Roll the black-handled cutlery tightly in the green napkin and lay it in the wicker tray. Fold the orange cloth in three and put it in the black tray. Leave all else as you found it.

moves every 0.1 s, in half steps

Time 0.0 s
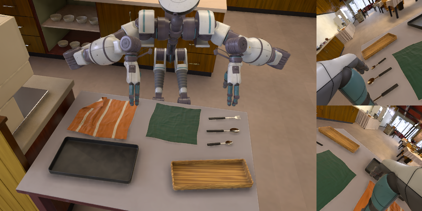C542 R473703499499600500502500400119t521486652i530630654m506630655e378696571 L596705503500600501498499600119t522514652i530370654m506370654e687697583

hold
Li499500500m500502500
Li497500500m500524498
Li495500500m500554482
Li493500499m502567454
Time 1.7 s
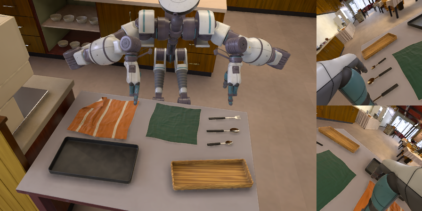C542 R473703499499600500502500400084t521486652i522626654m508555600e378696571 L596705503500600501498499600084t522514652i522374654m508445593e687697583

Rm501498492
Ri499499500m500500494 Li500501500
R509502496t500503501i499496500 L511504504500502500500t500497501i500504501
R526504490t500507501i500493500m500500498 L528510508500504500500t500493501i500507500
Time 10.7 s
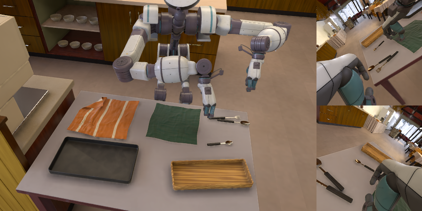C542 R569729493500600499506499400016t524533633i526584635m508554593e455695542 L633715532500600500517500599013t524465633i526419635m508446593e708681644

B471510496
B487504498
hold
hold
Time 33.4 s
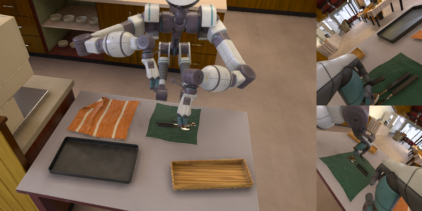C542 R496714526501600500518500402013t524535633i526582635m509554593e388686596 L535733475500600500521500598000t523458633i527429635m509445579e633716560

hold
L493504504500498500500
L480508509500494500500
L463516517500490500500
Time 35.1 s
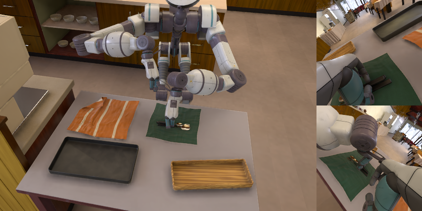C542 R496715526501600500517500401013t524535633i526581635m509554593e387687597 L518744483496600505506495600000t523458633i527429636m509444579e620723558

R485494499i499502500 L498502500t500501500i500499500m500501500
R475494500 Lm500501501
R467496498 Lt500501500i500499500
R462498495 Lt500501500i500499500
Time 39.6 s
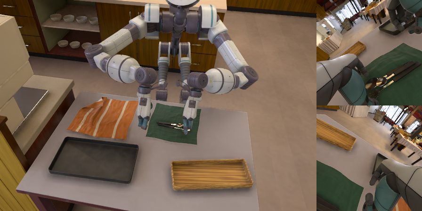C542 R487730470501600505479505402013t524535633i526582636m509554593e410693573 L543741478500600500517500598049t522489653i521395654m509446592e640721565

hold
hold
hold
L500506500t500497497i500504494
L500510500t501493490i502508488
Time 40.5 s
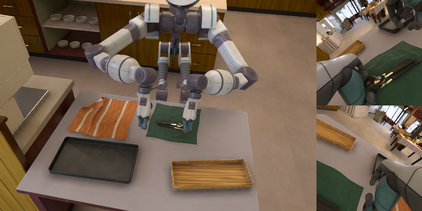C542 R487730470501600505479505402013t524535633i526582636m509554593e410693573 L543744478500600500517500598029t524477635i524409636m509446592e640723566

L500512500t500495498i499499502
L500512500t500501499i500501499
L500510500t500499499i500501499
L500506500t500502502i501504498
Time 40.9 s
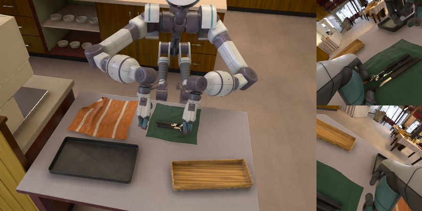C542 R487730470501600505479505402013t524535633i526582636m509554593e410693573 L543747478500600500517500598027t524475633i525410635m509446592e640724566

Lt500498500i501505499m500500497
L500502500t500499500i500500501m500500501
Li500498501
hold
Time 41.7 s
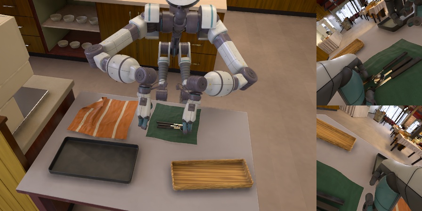C542 R487730471501600505479505402014t524534633i526582636m509554593e410693573 L543747478500600500517500598025t524473633i525411636m509446593e640724566

Rt500491501i499509499 L500490500t500500501e503490497
R500500502t499489504i498510504 L500484500
R503500505t498491506i498509507 L501476498
R506502507 L505468497
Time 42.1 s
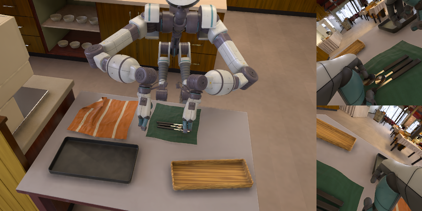C542 R488730471501600505479505402032t523522637i524594639m509554593e410693573 L543744478500600500517500598025t524473634i525411636m509446593e640722566

R514504513498498500500 L512462489
R524508521496496501500t500499501 L520462481
R534512529496494501500 L527466469
R541518533496492501500 L533468459
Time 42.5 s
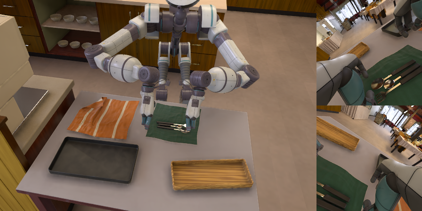C542 R492731475501600503482503402035t522520640i523597642m509554593e409694574 L546736474500600500517500598025t524473634i525411636m509446593e640718564

R545520532494492501500t501500500 L535474448502502500500e500470490
R546518530 L530482445504502499500e492470485
R544516526 L523486443504502499500e484474483
R541518523500498500500 L517492444504504499500e477478483
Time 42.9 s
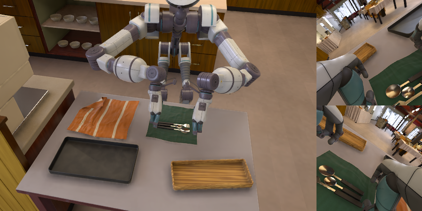C542 R502735481500600500485500401035t523520640i523597642m509554593e411697573 L553731463501600503519497598025t524473634i525411636m509446593e639712561

R531514515 L512492456504504499500
R519508510 L508496473
R510502506 L503498489
L501498496
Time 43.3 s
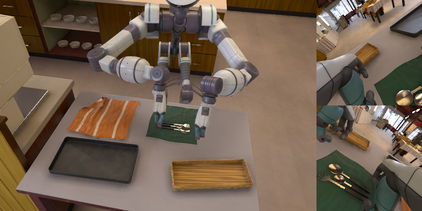C542 R507737484500600500486500401035t523520640i523597642m509554593e413698572 L555730456501600505521494598025t524473634i525411636m509446593e635709559

R500500500
hold
hold
hold
R512504497
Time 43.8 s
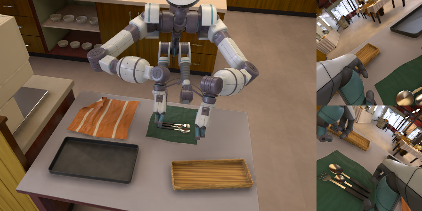C542 R507737484500600500486500401035t523520640i523597642m509554593e413698572 L555730456501600505521495598025t524473634i525411636m509446593e635709559

R524508496500502500500
R537514493
R545518491500504500500
R537522493
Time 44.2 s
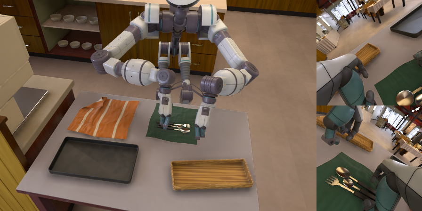C542 R515741482500600500484500401035t523520640i523597642m509554593e419699568 L555730456501600505521495598025t524473634i525411636m509446593e635709559

R521524495
R508522498
R502516500
R500508500
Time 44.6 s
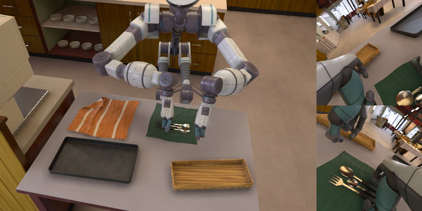C542 R517745482500600500484500401035t523520640i523597642m509554593e421701566 L555730456501600505521495598025t524473634i525411636m509446593e635709559

hold
hold
hold
R500504500t501503494i501497494
R500508500t501507493i502493493
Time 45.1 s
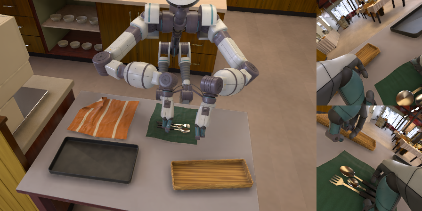C542 R517745482500600500484500401032t524522637i524594638m509554593e421702567 L555730456501600505521495598025t524473634i525411636m509446593e635709559

R500508502t501510495i502491495
R500506502t500510498i501490498
R500504502i501495500
R501502504t500494503i500500499
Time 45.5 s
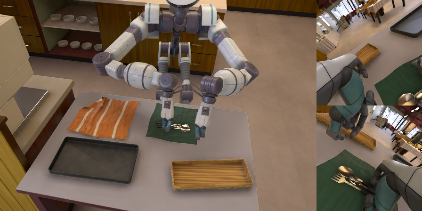C542 R517746482500600500484500401019t524531634i525586635m509554593e421702567 L555730456501600505521495598025t524473634i525411636m509446593e635709559

R501502504t500495503i500499499m500500498
Rt500496502m500499496
R500502502t501503497i501494499
Rt501504496i501494499m500500496
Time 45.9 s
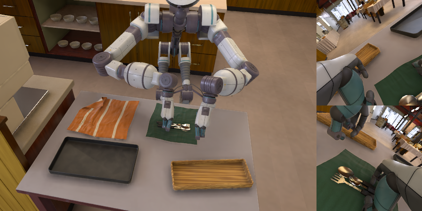C542 R517746483500600500484500401021t524528634i526584634m509554589e421702567 L555730456501600505521495598025t524473634i525411636m509446593e635709559

Rt501505497i501494499m500500496
Rt500505498i501494499m500500496
Rm500500496
Rm500500496
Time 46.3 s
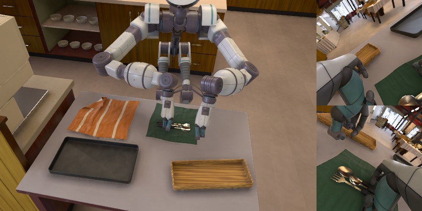C542 R517746483500600500484500401019t525530633i526584635m509554584e421702567 L555730456501600505521495598025t524473634i525411636m509446593e635709559

Rm500500496
Rm500500497
Rm500501497
hold
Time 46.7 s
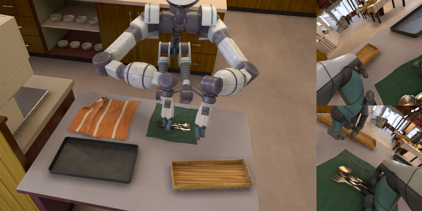C542 R517746483500600500484500401019t525530633i526584635m509555580e421702567 L555730456501600505521495598025t524473634i525411636m509446593e635709559

Rt500503499i501494498m500501499 Lt500499500i500502500
R500500498t500501499i500497499 L500500500t500499499i500501499
Rt500499500i500501500m500499501 L500498500t500496499i500503499m500500498
R500500500 Lt500498500i500502500m499500500
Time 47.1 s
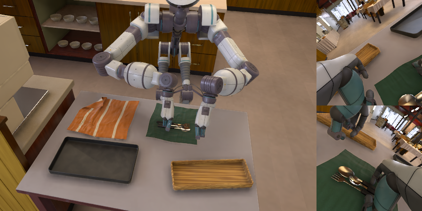C542 R517746483500600500484500401020t525529633i526585635m509554580e421702567 L555730456501600505521495598021t524471633i525413635m509446592e635709559

Rt500499500i500501500 Lt500499500i500501500
R500494500t500499500i500501500 Lt500501500m500500501
R500484498t500497500i500502500 L500502500i500501500
R491464496t500495501i499504500 Lt500498499i500503499m500500499
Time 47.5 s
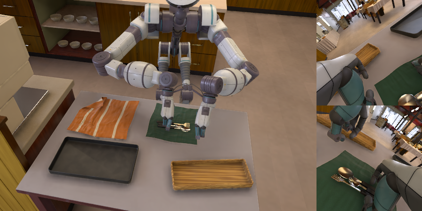C542 R517744483500600500484500401023t525527634i526587635m509554580e421701567 L555730456501600505521495598021t524471633i525414635m509446593e635709559

R482448492t500496500m500500502 L500502500t500501500i500500501m500499500
R456442482502502500500t500499500m500500507 Lt500499500i500499500m500500501
R429446470504504499500t500501499i500501500m500500508 Lm500500501
R404462460506504499500m500500508
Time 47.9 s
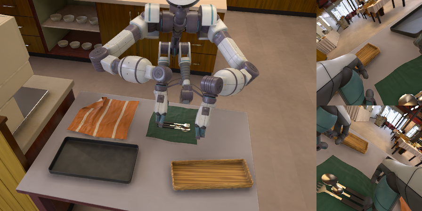C542 R505732478500600502482502402027t525525633i525590635m509554587e417696568 L555730456501600505521495598020t524470633i525414635m508446593e635710559

R391478453506504499500m500501506
R406488461504504499500
R436494473504504499500
R468498485m500500501
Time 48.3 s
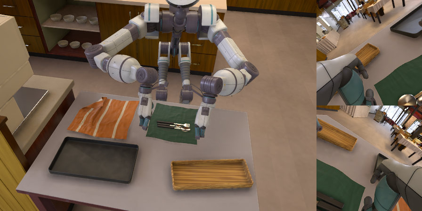C542 R488730471501600506480506402027t525525633i525590635m509555592e410693573 L555730456501600505521495598020t524470633i525413635m508446593e635710559

hold
R500500500m500500501
hold
Ri500501500
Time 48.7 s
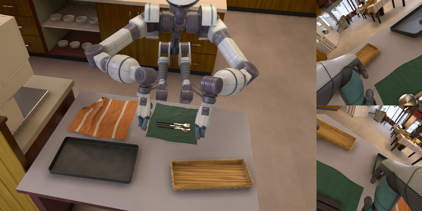C542 R487730471501600505480506402027t525525633i525590635m509555593e410693573 L555730456501600505521495598020t524470633i525413635m508446593e635710559

R508502506t499496504i499505503
R518502514498500500500t497493510i498507509
R531504527t496491514i498506512
R545504540498498500500t498491514i498506514
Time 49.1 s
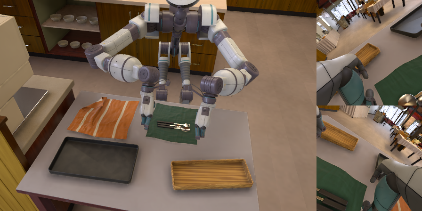C542 R492730475501600504480504402039t521517645i523598647m509555593e410693573 L555730456501600505521495598020t524470633i525413635m508446593e635710559

R557506548496496501500t500494510
R560506549t502497505i500503505
R560506549498498500500i500504502
R557506548498498500500
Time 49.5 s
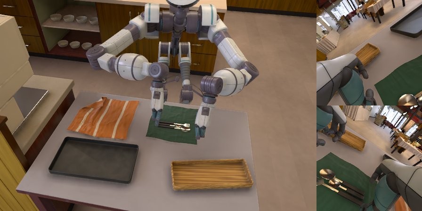C542 R505732485500600501482501402046t523513653i522604654m509555593e412695572 L555730456501600505521495598020t524470633i525413635m508446593e635710559

R554508542498498500500t500498501
R552508535498498500500t499498500
R546512526t498499500
R542514519
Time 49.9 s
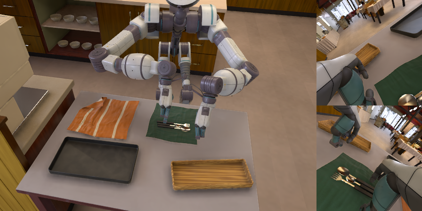C542 R515734492500600500483500402049t522511653i522605655m509555593e416697569 L555730456501600505521495598020t524470633i525413635m508446593e635709559

R539516515
R536514514
R529512509
R518508506
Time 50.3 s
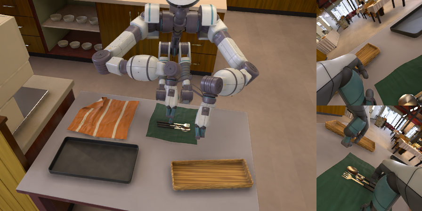C542 R522737494500600500483500402049t521511653i522605655m509555593e421698566 L555730456501600505521495598020t524470633i525413635m508446593e635709559

R509504504
hold
hold
hold
R500508500
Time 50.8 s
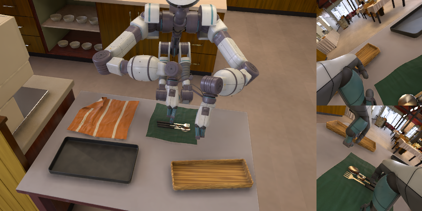C542 R523737495500600500483500402049t521511653i522605655m509555593e422699566 L555730456501600505521495598020t524470633i525413635m508446593e635710559

R502514501
R502516501
R502514501
R500510502
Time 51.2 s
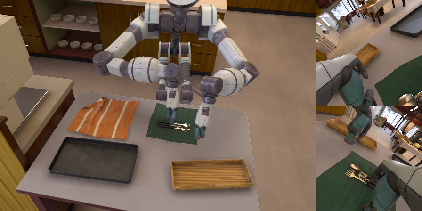C542 R523740495500600500483500402049t521511653i522605655m509555593e422700566 L555730456501600505521495598020t524470633i525413635m508446593e635710559

R499506506
R500504510
R502506516
R501506520i500499500
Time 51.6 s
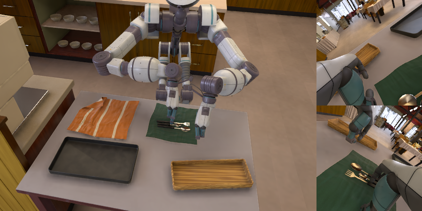C542 R524741498500600499483499402049t521511653i521607654m509555593e422701566 L555730456501600505521495598020t524470633i525413635m508446593e635710559

R500506525
R501506529i500497500
R501506529
R502506526
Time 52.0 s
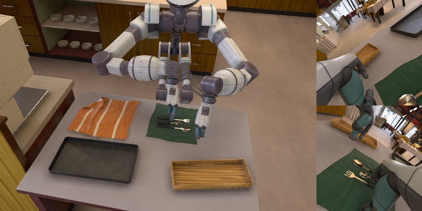C542 R524741503500600499483499402048t521511653i521605654m509555593e420701567 L555730456501600505521495598020t524470633i525413635m508446593e635710559

R501502522
R501498514i500501500
hold
R500500500
hold
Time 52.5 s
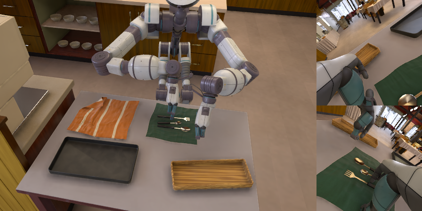C542 R524741506500600500483500402048t521511653i521605654m509555593e420702568 L555730456501600505521495598020t524470633i525413635m508446593e635710559

R500500498
R496500491
R492500483
R487500481
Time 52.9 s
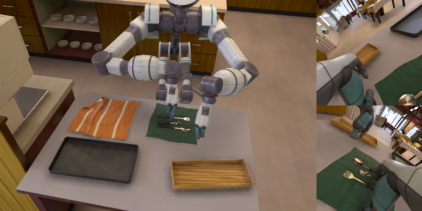C542 R523741504500600500483500402048t521511653i521605654m509555593e420701568 L555730456501600505521495598020t524470633i525413635m508446593e635710559

R485500481
R487500481
R491500482
R496500484
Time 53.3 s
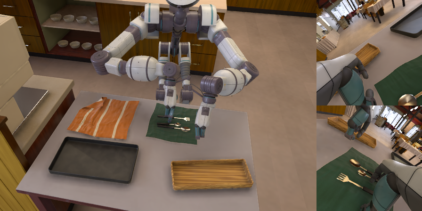C542 R521741500500600500483500402048t521511653i521605654m509555593e419701568 L555730456501600505521495598020t524470633i525413635m508446593e635710559

R498500490
R499500494
R500498498
R501488504
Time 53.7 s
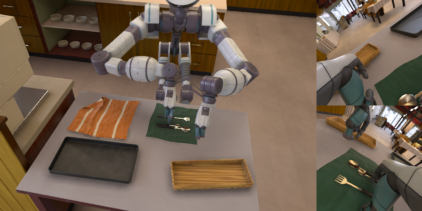C542 R520741498500600500483500402048t521511653i521605654m509555593e419701568 L555730456501600505521495598020t524470633i525413635m508446593e635710559

R502482508
R501486506
R500494502
hold
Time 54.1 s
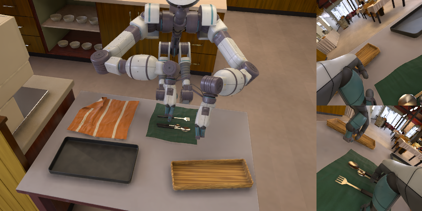C542 R521738499500600500483500402048t521511653i521605654m509555593e419700568 L555730456501600505521495598020t524470633i525413635m508446593e635710559

hold
R498500500t500501499i500497497
R496500499500498500500t501505494i501494491
R492500500t502509486i502491486
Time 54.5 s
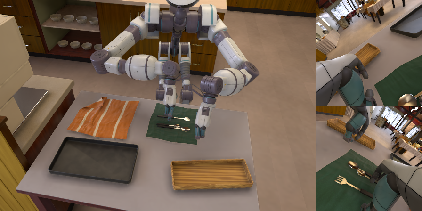C542 R520738499500600500483500401041t522515650i522599648m509555593e418700568 L555730456501600505521495598020t524470633i525413635m508446593e635710559

R490502500500498500500t503510482i503491484
R487502499500496500500t501508486i502491489
R487502499500496500500t501508493i502491495
R485500499500496500500t500508498i501491499
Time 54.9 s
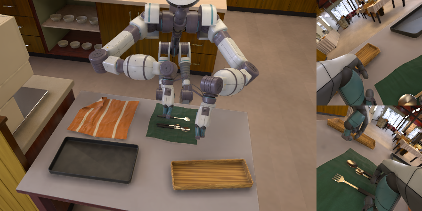C542 R517739499500600500486500401024t524527633i525587635m509555593e416699570 L555730456501600505521495598020t524470633i525413635m508446593e635710559

R485502499500496500500t500508499i500495500
R487502499500496498500t500497501i500499500
R487502499500496500500t501501499i501495499m500500498
R487500499500496500500t500499500i500499500m500499500
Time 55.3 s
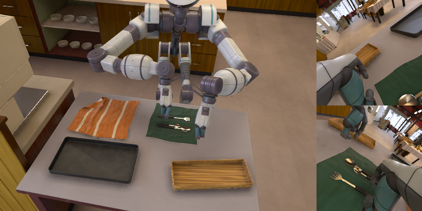C542 R514739499500600500489500401018t525530633i526582635m509555592e413699572 L555730456501600505521495598020t524470633i525413635m508446593e635710559

R487500499t500504499m500500501
R490502500500498500500t500501500i500499500m500500501
Rt500505498i501495498m500500497
R498500500t500502500i500501500m499500500
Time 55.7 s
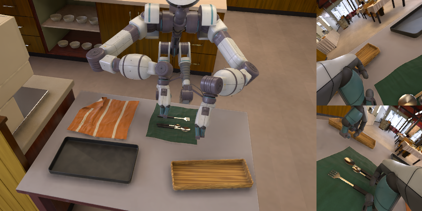C542 R513739499500600500490500400013t525533632i526579634m509554591e411699574 L555730456501600505521495598020t524470633i525413635m508446593e635710559

Rm500500501
hold
hold
R510508498
